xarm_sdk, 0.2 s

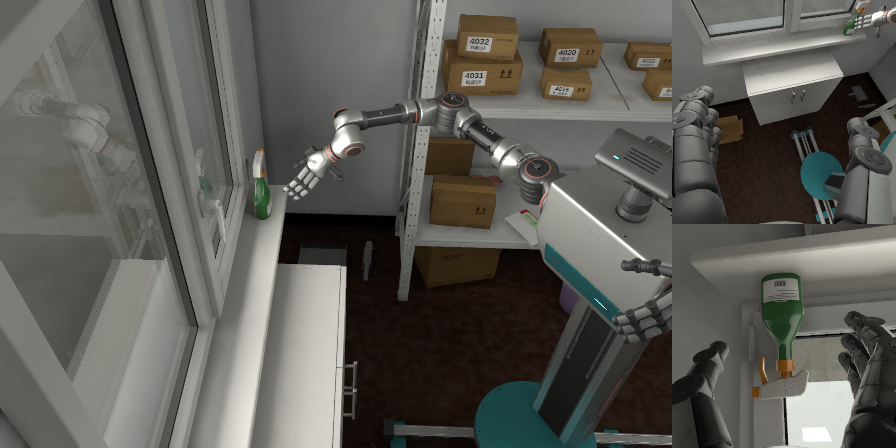R 568 -767 1117, 63 -40 -67, 53 85 -1, 115, tips 0 -67 145, 23 65 146, 0 65 146, -23 66 147. L 386 239 1531, 53 -59 -61, -75 -66 -1, 126, tips 0 76 145, 23 -74 147, 0 -74 147, -23 -74 147. Camera 1137 580 2341, -34 -63 -70, -88 47 0
right.set_servo_cartesian([567.5, -766.8, 1116.9, -179.5, 48.1, 148.1])
right.set_gripper_position(772)
right.move_thumb(0.0, -66.8, 144.9)
right.move_index(23.0, 65.4, 146.3)
right.move_middle(0.0, 65.4, 146.3)
right.move_ring(-23.0, 65.6, 146.7)
left.set_servo_cartesian([385.8, 238.9, 1531.2, -178.8, -52.7, -49.8])
left.set_gripper_position(850)
left.move_thumb(0.0, 75.8, 144.9)
left.move_index(23.0, -74.1, 146.5)
left.move_middle(0.0, -74.1, 146.5)
left.move_ring(-23.0, -74.1, 146.5)

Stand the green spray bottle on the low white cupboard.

right.set_servo_cartesian([566.5, -768.6, 1114.9, -180.2, 48.0, 146.5])
right.set_gripper_position(773)
right.move_index(23.0, 65.8, 146.2)
right.move_middle(0.0, 65.8, 146.2)
right.move_ring(-23.0, 65.8, 146.2)
left.set_servo_cartesian([385.7, 239.3, 1531.1, -178.8, -52.7, -49.8])
